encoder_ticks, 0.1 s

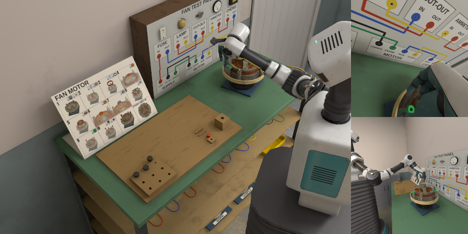R joints 26 54 89 26 -87 45, 479 -611 175, 0 1 -100, 64 -77 0, 20, tips 15 22 124, 15 72 125, 7 43 74, -10 40 66, -21 39 60. Torso joints 344. Base. Camera 78 742 1098, 33 -67 -67, -91 -41 -4
2342,2660,3060,2345,1057,2556,20,15,22,124,15,72,125,7,43,74,-10,40,66,-21,39,60,344,0,0,2048

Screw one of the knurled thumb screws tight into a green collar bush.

2342,2658,3065,2341,1052,2557,20,15,22,124,15,72,125,7,44,74,-10,40,66,-21,39,60,344,-5,23,2099
